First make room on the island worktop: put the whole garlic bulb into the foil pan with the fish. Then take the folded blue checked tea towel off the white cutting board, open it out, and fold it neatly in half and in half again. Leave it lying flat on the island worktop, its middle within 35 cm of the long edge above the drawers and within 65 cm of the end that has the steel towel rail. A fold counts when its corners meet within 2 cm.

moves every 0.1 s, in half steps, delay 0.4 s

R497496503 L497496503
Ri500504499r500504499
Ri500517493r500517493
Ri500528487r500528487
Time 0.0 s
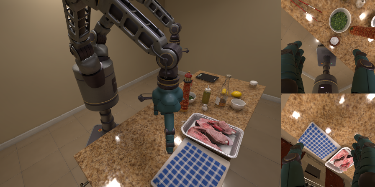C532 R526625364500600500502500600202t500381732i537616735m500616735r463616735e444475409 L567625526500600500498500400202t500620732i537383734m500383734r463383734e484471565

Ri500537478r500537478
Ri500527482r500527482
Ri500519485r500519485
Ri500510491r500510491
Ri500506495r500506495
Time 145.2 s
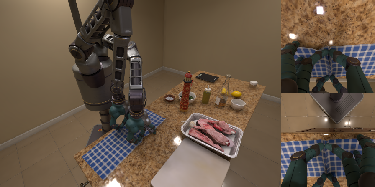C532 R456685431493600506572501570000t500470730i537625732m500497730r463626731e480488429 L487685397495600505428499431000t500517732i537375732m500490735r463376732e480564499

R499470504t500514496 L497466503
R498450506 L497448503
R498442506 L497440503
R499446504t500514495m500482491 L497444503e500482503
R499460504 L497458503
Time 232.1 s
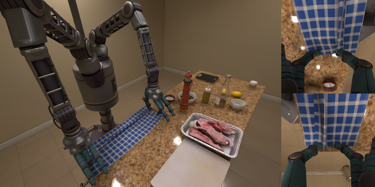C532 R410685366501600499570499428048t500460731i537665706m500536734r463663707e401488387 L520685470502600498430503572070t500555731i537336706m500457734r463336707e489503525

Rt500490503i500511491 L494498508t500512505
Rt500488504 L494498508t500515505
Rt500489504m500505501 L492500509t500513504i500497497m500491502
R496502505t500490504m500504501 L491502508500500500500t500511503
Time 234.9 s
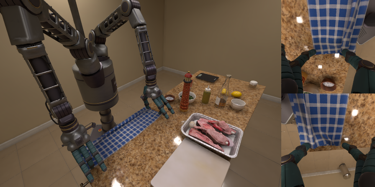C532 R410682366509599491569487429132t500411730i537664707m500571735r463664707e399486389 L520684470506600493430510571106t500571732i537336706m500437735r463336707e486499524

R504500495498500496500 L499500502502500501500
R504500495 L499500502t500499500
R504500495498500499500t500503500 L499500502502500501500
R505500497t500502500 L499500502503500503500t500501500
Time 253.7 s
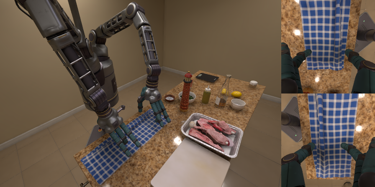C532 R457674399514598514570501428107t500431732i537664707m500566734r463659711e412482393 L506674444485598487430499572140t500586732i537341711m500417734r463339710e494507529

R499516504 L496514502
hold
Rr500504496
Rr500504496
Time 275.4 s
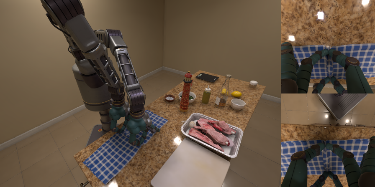C532 R458685423497600502568501573000t500472730i537658712m500500731r463657713e436495391 L491686392500600500431500427000t500515732i537352720m500490735r463353721e456539482

Ri500490506r500492505 Lt500491495i500493495m500516491r500487491
Ri500491505r500494503 Lt500510498i500483487m500493497
Ri500494503 Lt500522500i500485489m500476499r500483487
Ri500495502r500496502 Lt500525501i500477481m500472501
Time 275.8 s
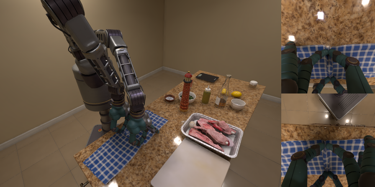C532 R458685423497600502568501573000t500472730i537644722m500500731r463644723e436495391 L491686393500600500431500427000t500515732i537361726m500490735r463363727e456539482

Ri500495502r500494503 Lt500525502i500482485m500479502
Ri500494502r500493503 Lt500519501m500490501
Ri500494502 Lt500514501i500494494m500494501r500494494
Ri500495502r500495502 Lt500510501i500497497r500494494
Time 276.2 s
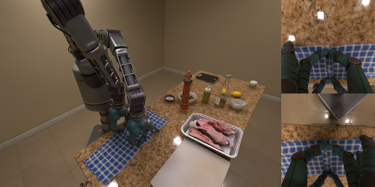C532 R458685423497600502568501573000t500472730i537634728m500500731r463636727e436495391 L491686393500600500432500427008t500520730i537352720m500484733r463353721e456540482

Rr500495502 Lt500501501i500499499m500501500r500491492
L496500505t500492499i500501500m500510498r500494495
L496492505t500485497i500505504m500518494r500499499
L497484503t500483496i500509507m500522493r500506505
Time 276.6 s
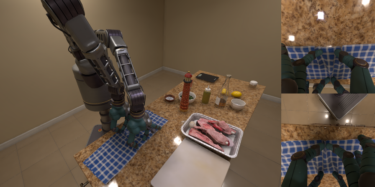C532 R458685423497600502568501573000t500472730i537627731m500500731r463629730e436495391 L491686393500600500432500427048t500542731i537337708m500466734r463345715e456539482

R501498506 L499474502t500501502i500496496m500490503r500494494
R502492507 L497470503i500491493r500488489
R504484508t500513496 L497470503
R504476511 L497472503t500504501r500491492
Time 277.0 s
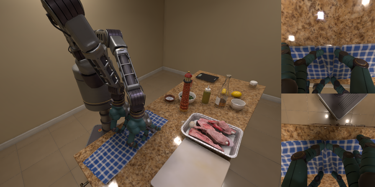C532 R458685423497600502568501573000t500472730i537624732m500500731r463625732e436495391 L491686393500600500432500427035t500538730i537345715m500474732r463344714e456539482

R504474511 L497478503i500494494r500496496
R504478508t500513496 Li500494494r500496496
R503482505 L497496503i500494494
R501488506 Li500490491r500492493
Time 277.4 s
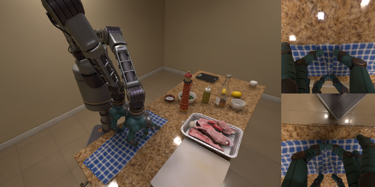C532 R459684424497600502568500573000t500472730i537624732m500501731r463625732e435493392 L491681393500600500432500427043t500537732i537345715m500466734r463343713e456534483

R499492504m500481490
Li500494494r500492493
Rt500514495 Li500495495r500494494
hold
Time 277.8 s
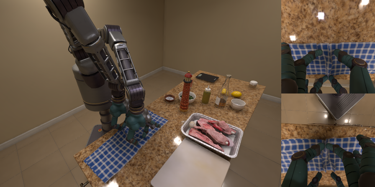C532 R460680425498600502568500573000t500472730i537624732m500501731r463625732e435488395 L491679393500600500432500427046t500538732i537344714m500464735r463344714e456533483

Lr500496496
R497500503 L497502503i500494494r500496496
R497504503 L497512503r500496496e508530499
R497508503 L497522503r500496496e514538501
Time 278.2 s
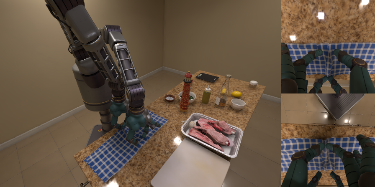C532 R461679425498600503568500573000t500472730i537624732m500501731r463625732e436488395 L491679393500600500432500427046t500538732i537341711m500464735r463339709e456533483

R499512502 L499530502i500494494r500496496e513546500
R499510502 L499526502r500496496e508540499
R497506503 L496520502e507534501
R497500503 L497506503r500496496
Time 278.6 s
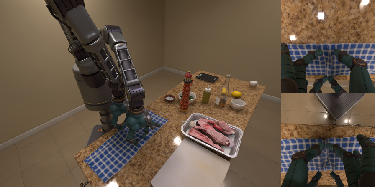C532 R461680425498600503568500573000t500472730i537624732m500501731r463625732e436488395 L491680393500600500432500427046t500538732i537340710m500464735r463341711e457534483

Lr500496496
R499498502 Lr500496496
Lr500491492
hold
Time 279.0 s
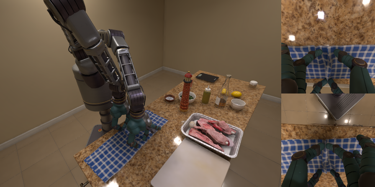C532 R461682425497600503568500573000t500472730i537624732m500501731r463625732e436491393 L491686392500600500431500427045t500538732i537340710m500464735r463343713e459540483

Lt500501501r500491492
Lr500494494
R499496502 Lm500499500r500494495
Lt500502500
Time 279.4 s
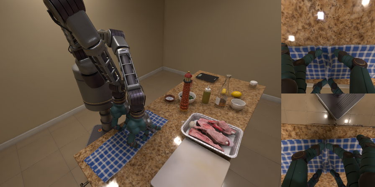C532 R461682425498600503568500573000t500472730i537624732m500501731r463625732e436492393 L491686393500600500431500427045t500538732i537340710m500465735r463345714e459540484

Lr500496496
Lr500496496
hold
Lr500494495
Lt500502501e507524501
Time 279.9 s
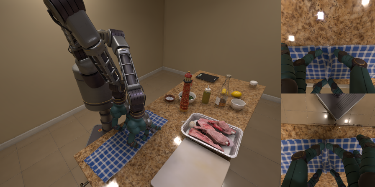C532 R461682425498600503568500573000t500472730i537624732m500501731r463625732e436492393 L491686393500600499432499427045t500538732i537340710m500465734r463339709e460540484

Lr500496497e518528507
Le522530510
Lr500501501e519530508
Lt500503501m500497501r500497497e519532508
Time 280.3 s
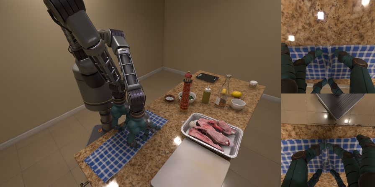C532 R461682425498600503568500573000t500472730i537624732m500501731r463625732e436492393 L491686393500600500432499427045t500538731i537340710m500465734r463339709e459540484

L496504502t500510501m500490501
L493504499t500517501m500485500r500498498
L490504497t500524500m500478499r500497497
R497498500 L488504498t500522500m500480500
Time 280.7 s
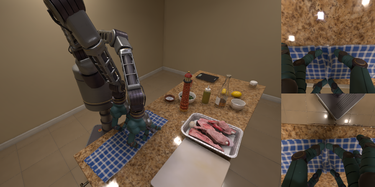C532 R461682425498600503568500573000t500472730i537624732m500501731r463625732e436492393 L491686393500600500431500427046t500539732i537340710m500464734r463339710e464542486

L490502500t500518500m500485500
L491502498t500513500
L491500498t500504500i500496496m500497500r500498498
L493500499t500493500i500499499m500508500r500501500
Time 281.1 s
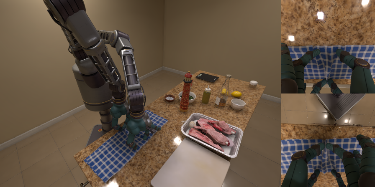C532 R461682425498600503568500573000t500472730i537624732m500501731r463625732e436492393 L490686392500600500432499427071t500551732i537340710m500451734r463338709e465544487

L493500499t500484499i500503502m500519498r500504504
L493500499t500478497i500507505m500528495r500507506e497524497
L493492502t500481497i500509507r500508506
L495480503t500488499i500506505m500511499r500511508
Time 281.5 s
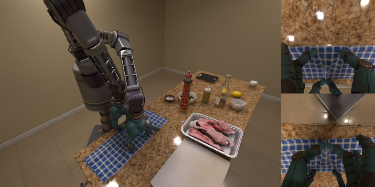C532 R461683425498600503568500573000t500472730i537624732m500501731r463625732e436492393 L489686391499600500432499427092t500563731i537340711m500443734r463339709e465544486

L496468502t500503503i500496497m500488505r500503502
L497462503t500512503i500484487m500480505r500488490
L497470503t500516502m500478503
L497480503i500488490r500487489
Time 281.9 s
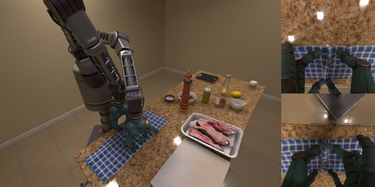C532 R461683425498600503568500573000t500472730i537624732m500501731r463625732e436492393 L488686390499600500431499427048t500544729i537353721m500468730r463347716e465545487

Li500493494r500493494
L497494503
Lt500501500
Li500499499
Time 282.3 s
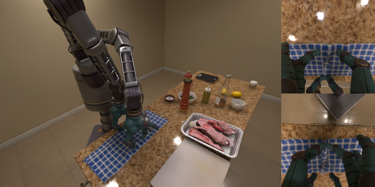C532 R461682425498600503568500573000t500472730i537624732m500501731r463625732e436492393 L488680390500600500431500427069t500550732i537343713m500453734r463343712e465540487

hold
hold
Le509524502
Le521534509
Le524538512
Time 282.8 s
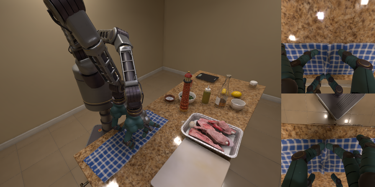C532 R461682425498600503568500573000t500472730i537624732m500501731r463625732e436492393 L488679390500600500431500427081t500556732i537336707m500447734r463336706e465539487

L499498504e522540510
Le523540513
L497498503e520542511
Le515538510
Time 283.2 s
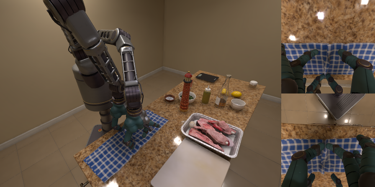C532 R461683425498600503568500573000t500472730i537624732m500501731r463625732e436492393 L488679390500600500431500427081t500556732i537336707m500447734r463336706e467541489

Re506504499 L497498503t500499500m500501500e514540508
L496498502t500493500m500506500e508534506
L494498501t500488500m500512500e497524495
L491496498t500488500m500512500e489514491
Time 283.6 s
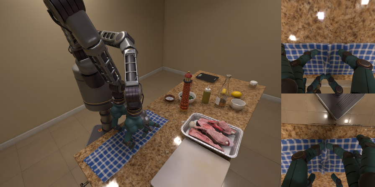C532 R461682425498600503568500573000t500472730i537624732m500501731r463625732e436492393 L488679390500600500431500427081t500556732i537336707m500446734r463336706e473547492

L488496496t500488500m500512500e486512489
L489496494498500499500t500488500m500512500e486510489
L491496495t500488500m500512500e487512487
L491494495t500488500m500512500
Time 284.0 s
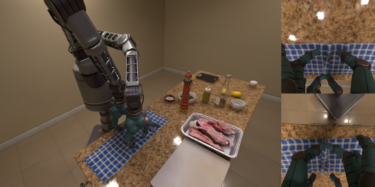C532 R461682425498600503568500573000t500472730i537624732m500501731r463625732e436492393 L488679390500600500431500427067t500549732i537336707m500454734r463336706e476552494

L490496497t500488500m500512500
L490496497t500497499i500501500m500504499r500501501
L491496495t500499500i500500499m500501500r500501500
L491496495498500499500t500496500i500499499m500503500r500501500
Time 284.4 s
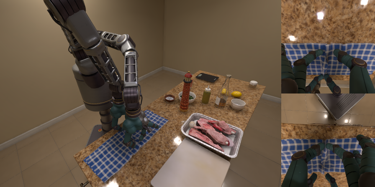C532 R461682425498600503568500573000t500472730i537624732m500501731r463625732e436491393 L486679388500600500431500427039t500535732i537336707m500469734r463336706e474552493

L490496497t500493498i500502502m500510497r500503502e491518492
L491496498t500500501i500499500m500500501r500498499e491518492
Lt500501500m500499500r500498499e492518494
Lt500495499i500504503m500507498r500503503
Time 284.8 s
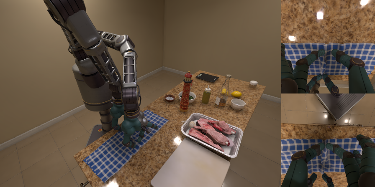C532 R461682425498600503568500573000t500472730i537624732m500501731r463625732e436492393 L485679386500600500431500427026t500529732i537337707m500475734r463337708e473552492

Lt500498500i500501500m500500501r500501500
Lt500496499i500502502m500506498r500503502
Lt500501501i500499499m500496502r500499499
L497496503i500498499m500497501r500497498
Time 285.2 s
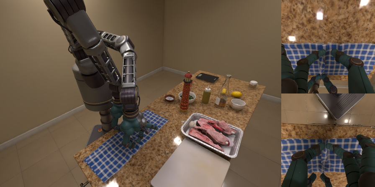C532 R461682425498600503568500573000t500472730i537624732m500501731r463625732e437491393 L484679385501600499431500427020t500526732i537335706m500478734r463335706e472553492

L493500499497500503500
L489504494492500509500i500494494r500499499
L488510490486500514500i500496496
L488514490483500517500
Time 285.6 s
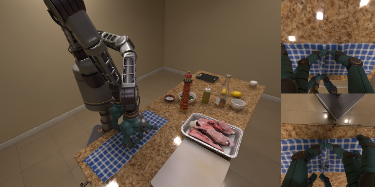C532 R461682425498600503568500573000t500472730i537624732m500501731r463625732e436492393 L484679386501600499431500427013t500523731i537339709m500482734r463338708e473554492

L489516494487500513500i500495495
L496518499
L494514498497498503500
L489508494497498503500
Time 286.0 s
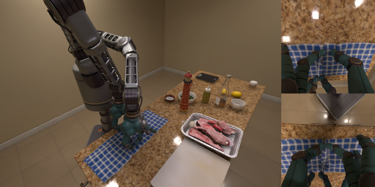C532 R461683425498600503568500573000t500472730i537624732m500501731r463625732e437492393 L481681383493600493432490428017t500524732i537339710m500479734r463336707e475556494

L486502492496500502500
L483500489496500502500m500498501
L482500488496500505500
L480500487496500505500m500497502
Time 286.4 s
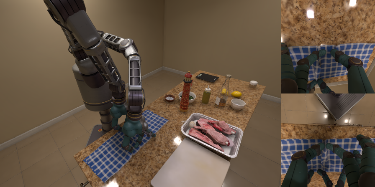C532 R461682425498600503568500573000t500472730i537624732m500501731r463625732e436492393 L480685382488599489433484428016t500524732i537340710m500480734r463336706e478560496

L482500488495500503500m500496502
L483500489495500503500i500497497
L488500493i500497497m500496502
L491502498i500496496
